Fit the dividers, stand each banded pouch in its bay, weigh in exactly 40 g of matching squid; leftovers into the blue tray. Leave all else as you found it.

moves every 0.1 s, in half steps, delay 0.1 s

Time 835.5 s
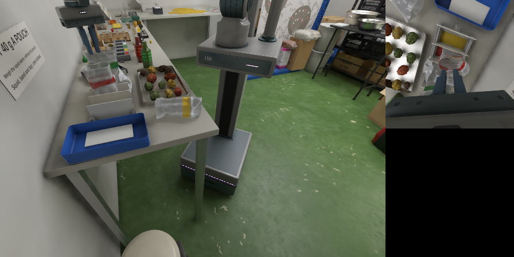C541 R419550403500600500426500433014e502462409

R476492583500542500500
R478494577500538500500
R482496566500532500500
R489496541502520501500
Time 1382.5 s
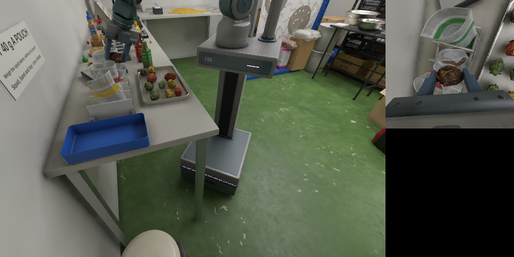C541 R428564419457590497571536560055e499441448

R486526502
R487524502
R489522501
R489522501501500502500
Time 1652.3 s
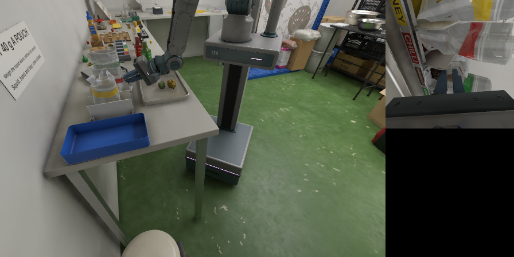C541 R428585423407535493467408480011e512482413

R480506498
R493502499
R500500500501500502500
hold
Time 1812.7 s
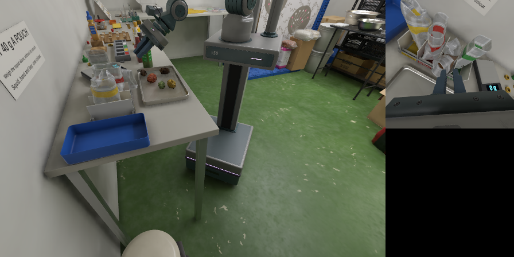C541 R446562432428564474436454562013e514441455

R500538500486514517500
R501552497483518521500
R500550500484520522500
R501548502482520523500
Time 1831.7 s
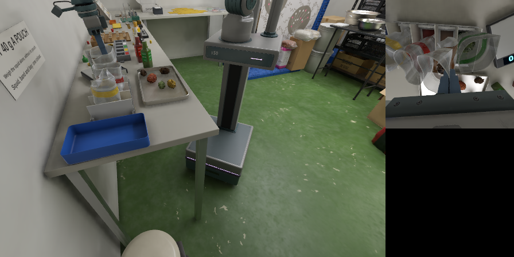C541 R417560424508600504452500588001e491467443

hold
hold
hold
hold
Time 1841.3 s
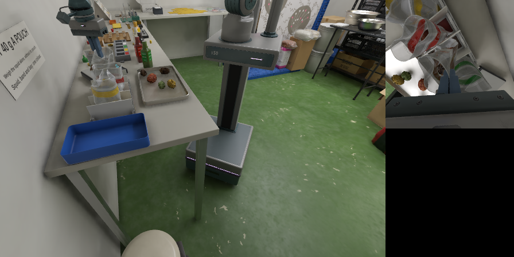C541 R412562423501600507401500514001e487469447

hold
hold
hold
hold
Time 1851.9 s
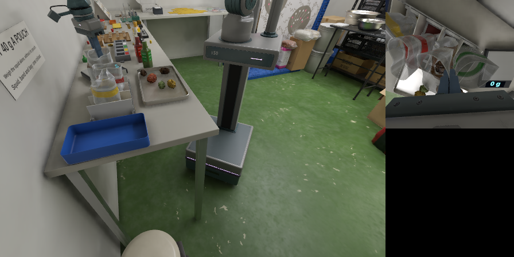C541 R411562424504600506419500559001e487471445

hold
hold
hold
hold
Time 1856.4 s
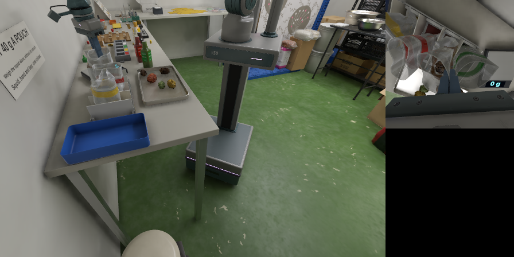C541 R411562424504600506419500559001e487471445

hold
hold
hold
hold
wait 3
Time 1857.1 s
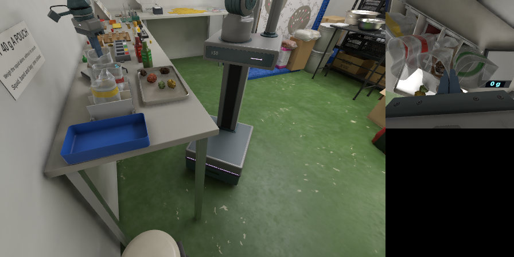C541 R411562424504600506419500559001e487471445

hold
hold
hold
hold
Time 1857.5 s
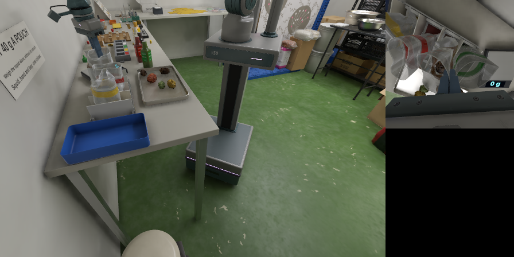C541 R411562424504600506419500559001e487471445

hold
hold
hold
hold
hold
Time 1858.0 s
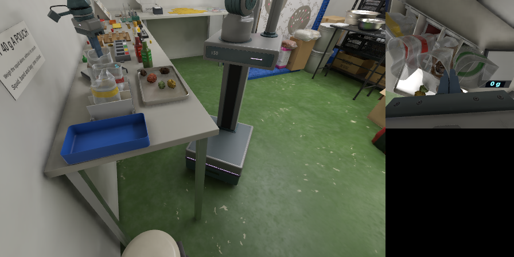C541 R411562424504600506419500559001e487471445

hold
R503500503
R508500508
R511500510
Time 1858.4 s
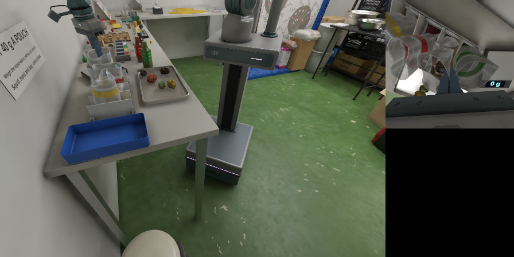C541 R411562424504600506419500559001e487471445

R510500509e504486509
R510502509
R508502509
R508506508
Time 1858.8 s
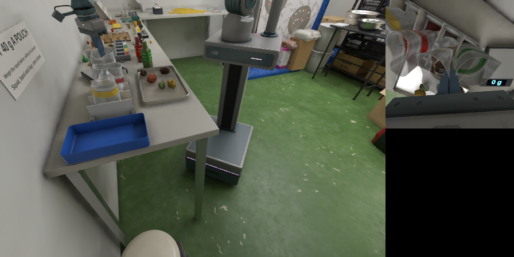C541 R413562426504600505419500559001e488468446

R505510502500498500500
R504512500500496500500
R504514500
R504512498500498500500
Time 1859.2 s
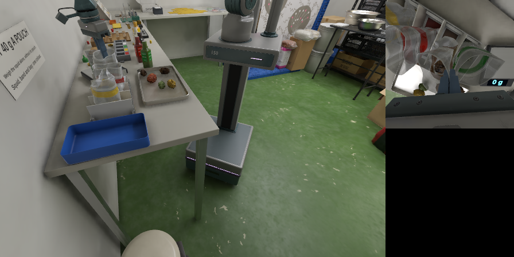C541 R415564427504600506419500558001e488468446

R502512499500498500500
R502508499
R500504500500498500500
hold
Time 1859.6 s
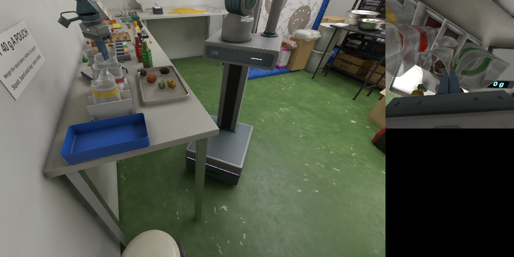C541 R415567427504600506418500557001e488468446

hold
hold
hold
hold
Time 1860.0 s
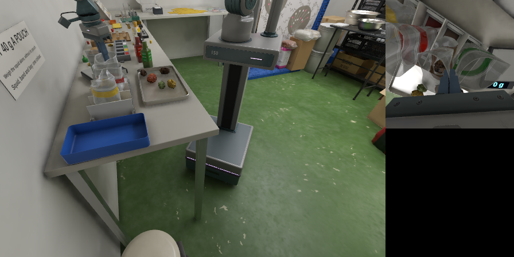C541 R415567427504600506417500556001e488468446

hold
hold
hold
hold
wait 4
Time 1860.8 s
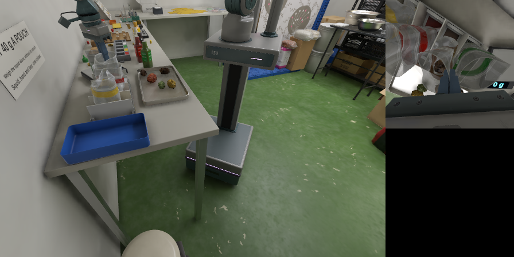C541 R415567427504600506417500556001e488468446

hold
hold
hold
hold
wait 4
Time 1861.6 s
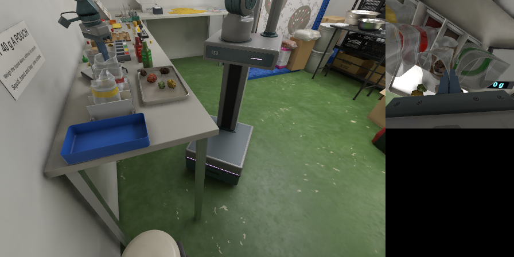C541 R415567427504600506417500556001e488468446

hold
hold
hold
hold
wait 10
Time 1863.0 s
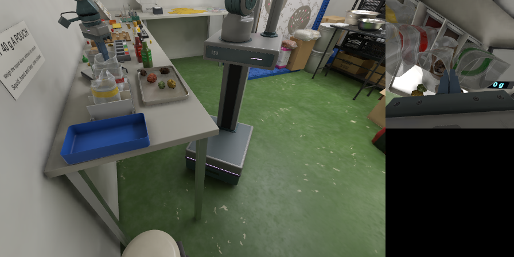C541 R415567427504600506417500556001e488468446

hold
hold
hold
hold
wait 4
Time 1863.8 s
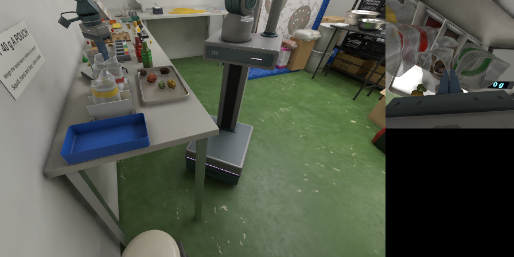C541 R415567427504600506417500556001e488468446

hold
hold
hold
hold
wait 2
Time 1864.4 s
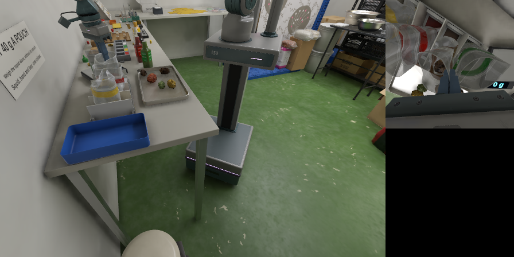C541 R415567427504600506417500556001e488468446

hold
hold
R500502500500494500500
R500506500502488499500
R500508500502486499500
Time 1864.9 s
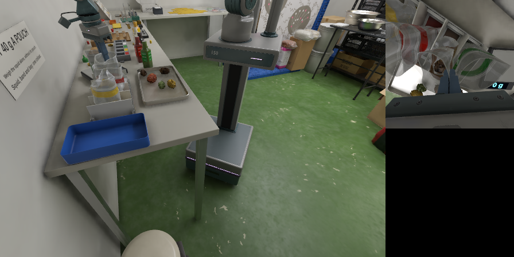C541 R415567427504600506416500554001e488468446

R499508498502486499500
R498506501500486500500
R498506501500484500500
R498506501500484500500
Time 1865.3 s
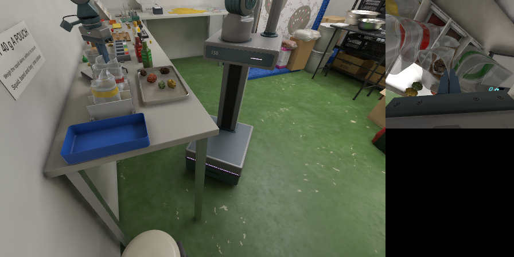C541 R415569427504600507411500546001e487469446

R499506498502486499500
R499504498
hold
hold
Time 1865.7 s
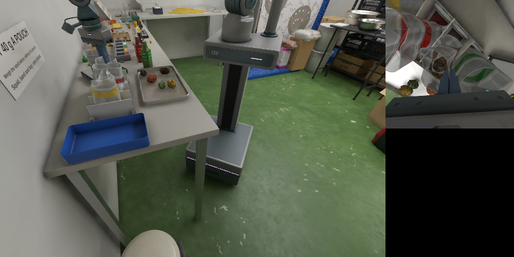C541 R415570427504600508408500538001e487470446

hold
hold
hold
hold
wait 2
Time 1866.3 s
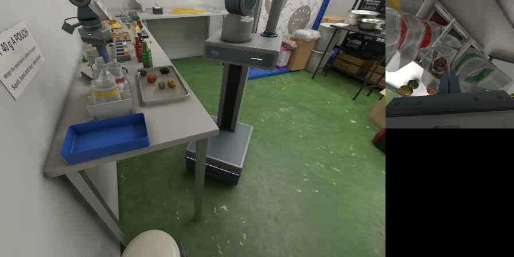C541 R415570427504600508408500539001e487470446

hold
hold
hold
hold
hold
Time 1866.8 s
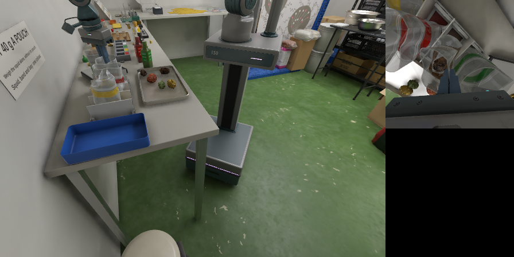C541 R415570427504600508408500539001e487470446

hold
hold
hold
hold
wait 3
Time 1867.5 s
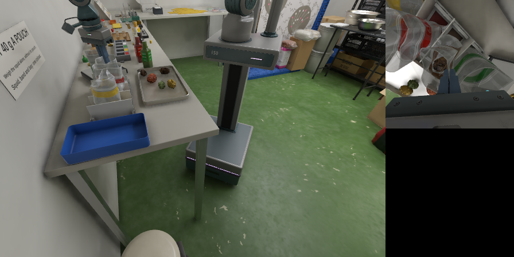C541 R415570427504600508408500539001e487470446

hold
hold
hold
hold
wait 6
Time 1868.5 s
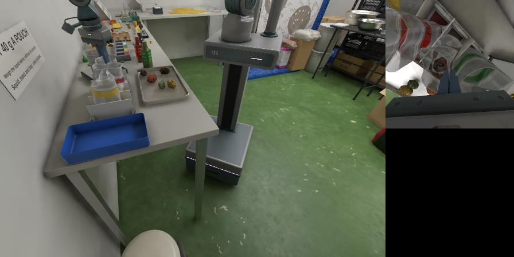C541 R415570427504600508408500539001e487470446

hold
hold
hold
hold
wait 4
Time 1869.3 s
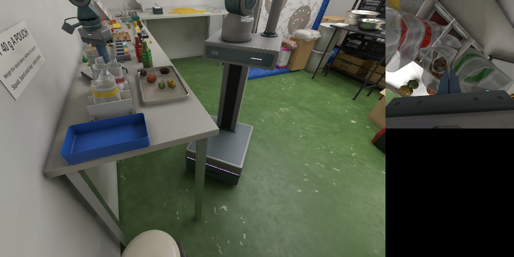C541 R415570427504600508408500539001e487470446

hold
hold
hold
hold
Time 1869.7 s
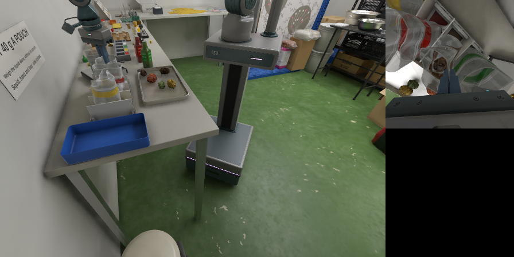C541 R415570427504600508408500539001e487470446

hold
hold
hold
hold
hold
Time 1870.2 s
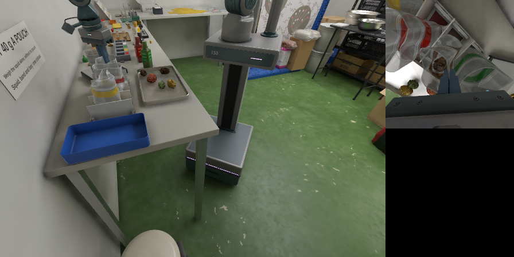C541 R415570427504600508408500539001e487470446

hold
hold
hold
hold
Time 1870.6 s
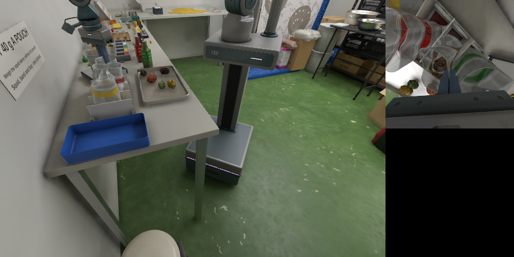C541 R415570427504600508408500539001e487470446

R497498499500492500500
R495496498500486500500
R495496498500482500500
R495496498500482500500
R492496497500482500500
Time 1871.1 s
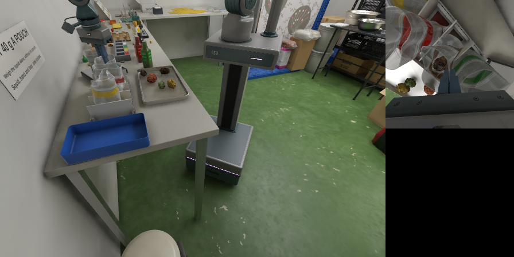C541 R414569427503600509405500531001e486470446

R492496497500480500500
R492498497500480500500
R494500496500480500500
R493502494502480499500
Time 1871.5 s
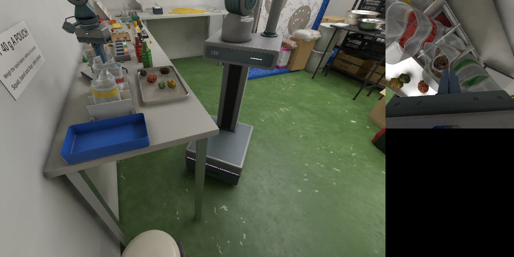C541 R413569426502600509402500519001e486471447

R493502494502480499500
R492502497503482501500
R493502499503484501500
R497502497500488500500
